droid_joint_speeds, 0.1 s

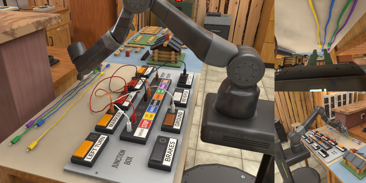R joints -3 67 64 -58 65 -56, 721 -170 56, 4 -77 -64, 100 5 0, 21. Torso joints 369. Base. Camera 181 868 532, 26 -85 -46, -96 -30 0

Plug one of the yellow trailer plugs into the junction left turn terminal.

[0.21, 0.11, 0.03, -0.20, -0.26, 0.06, 0.81, 0.000, 0.000, 0.000, 0.00]
